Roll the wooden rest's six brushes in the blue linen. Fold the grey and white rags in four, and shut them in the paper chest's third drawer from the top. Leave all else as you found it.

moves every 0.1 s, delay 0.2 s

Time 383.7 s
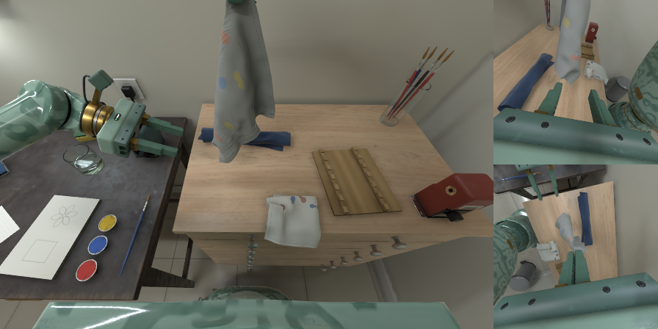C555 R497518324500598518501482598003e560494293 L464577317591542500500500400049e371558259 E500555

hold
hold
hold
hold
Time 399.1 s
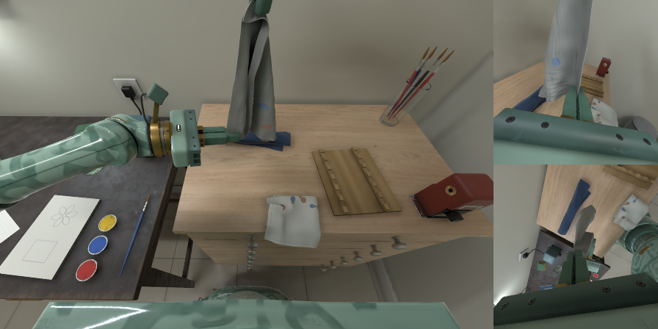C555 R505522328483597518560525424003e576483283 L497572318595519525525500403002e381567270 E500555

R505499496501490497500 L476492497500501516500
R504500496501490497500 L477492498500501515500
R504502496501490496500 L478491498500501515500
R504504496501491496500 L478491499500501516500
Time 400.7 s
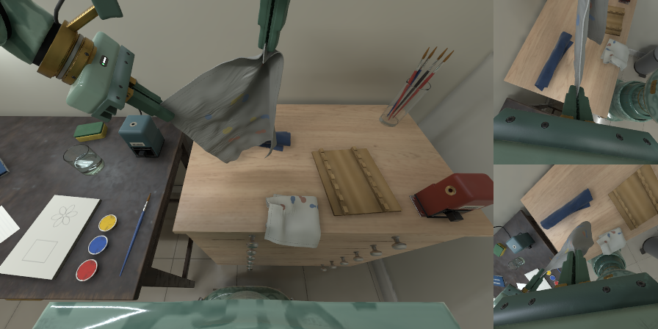C555 R508531322493599515593512466003e578489287 L465558317553582520513515402002e376535273 E500555

R496516495501491496500 L486491500500501515500
R495517494501491496500 L486490500500501516500
R494518494501490496500 L487490500500501516500
R493518494501490497500 L489491500499501516500
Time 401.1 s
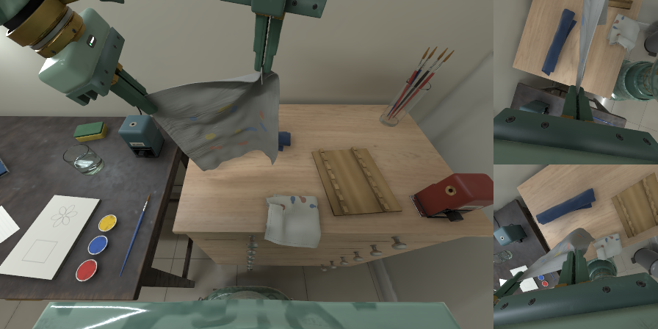C555 R507538320496599516598507480003e578492289 L458554317534592519508517402002e379527276 E500555

R493518494501490497500 L489491500499501515500
R493517495501491497500 L490492500500501514500
R495511496500494498500 L494494500500501509500
hold
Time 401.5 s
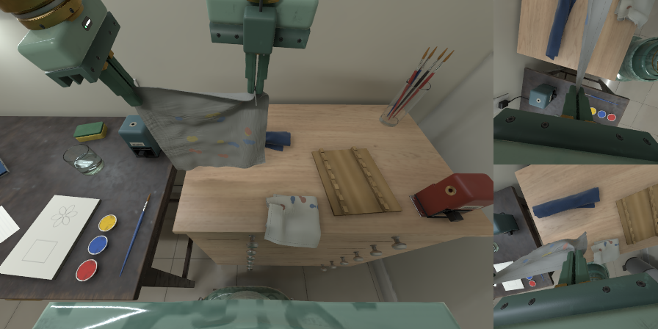C555 R504546318499599517600502494003e575495292 L453550317513598517503517401002e383518279 E500555

L500499499500500501500
L500500499
hold
hold
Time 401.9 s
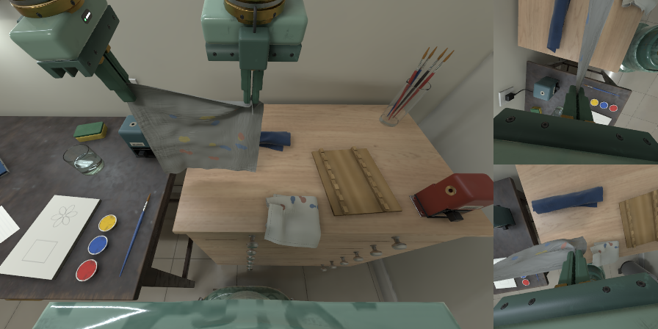C555 R503549317500599517600501499003e574496293 L452549317505598517501517401002e386515280 E500555

hold
hold
hold
hold
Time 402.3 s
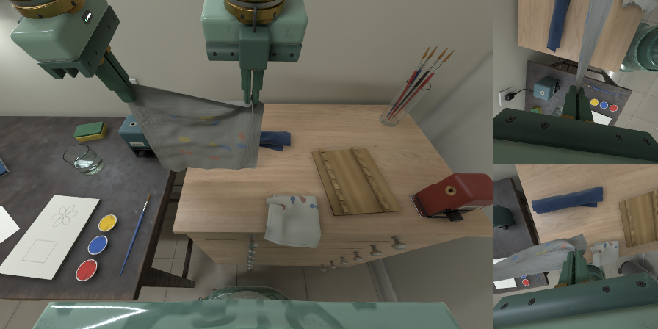C555 R503549317500599517600501499003e574496294 L452549317505598517501517401002e386515280 E500555

hold
hold
hold
hold
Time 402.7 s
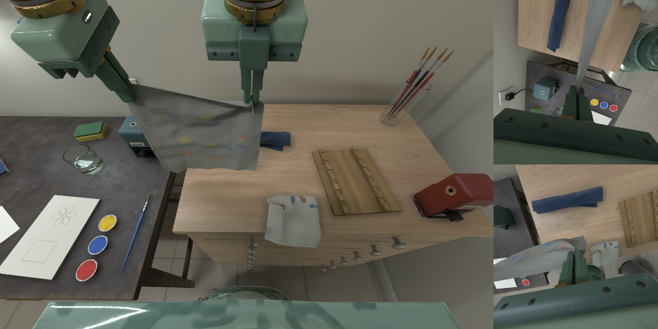C555 R503549317500599517600501499003e574496294 L452549317505598517501517401002e386515280 E500555

hold
hold
hold
hold
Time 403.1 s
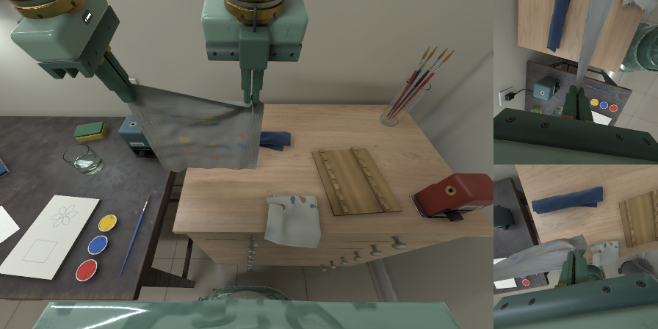C555 R503549317500599517600501499003e574496294 L452549317505598517501517401002e386515280 E500555

hold
hold
hold
hold
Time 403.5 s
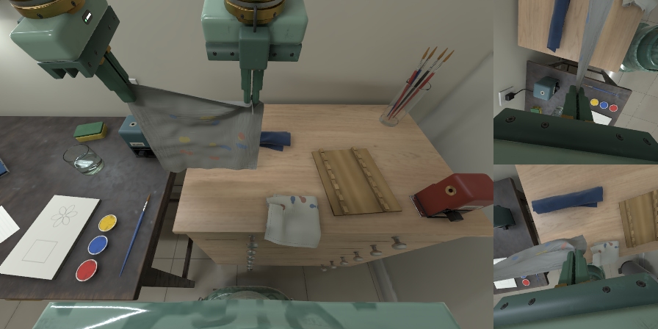C555 R503549317500599517600501499003e574496294 L452549317505598517501517401002e386515280 E500555

hold
hold
hold
hold
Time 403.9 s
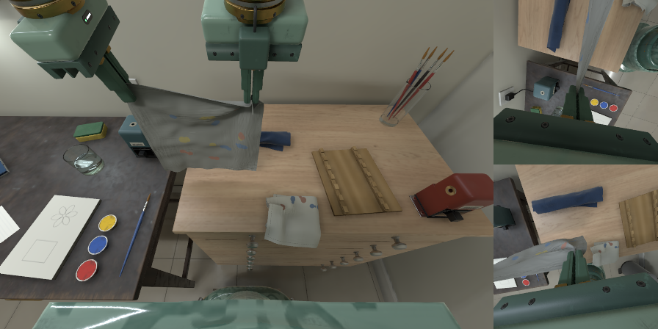C555 R503549317500599517600501499003e574496294 L452549317505598517501517401002e386515280 E500555

hold
hold
R501504495 L500502495499500501500
R501508491 L500505491498500501500
R501509489499500500500 L500506489498500502500
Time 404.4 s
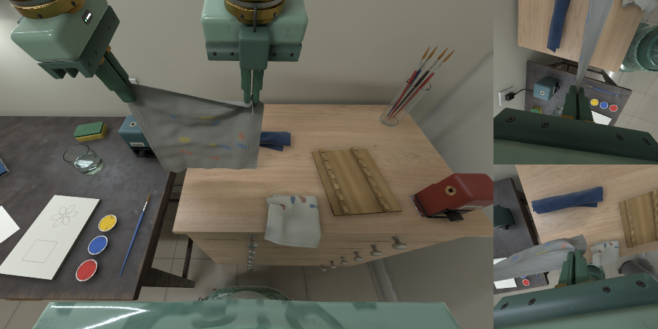C555 R503549317500599517600501499003e574496294 L452549317505598517501517401002e386515280 E500555

R500509489 L500506489498500502500
R500510489498500499500 L500506489498500502500
R501510488 L500506489497500502500
R501509489498500500500e502506503 L500506489
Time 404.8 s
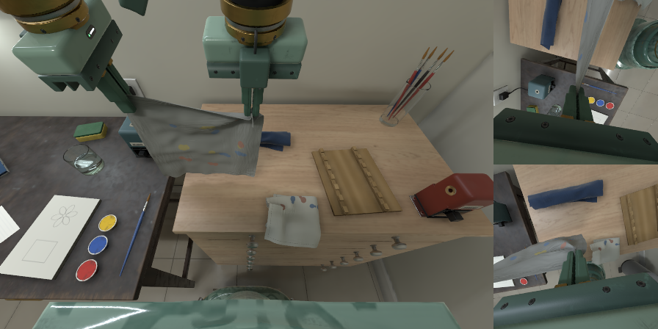C555 R503553313500599516600501499003e575497294 L452552313502599514500514401002e385515280 E500555

R501509489 L501506489498501501500
R500508491499500500500 L501506491498500501500
R500507492499499500500 L500505492498500501500
R500506492498500500500 L500505492498500500500
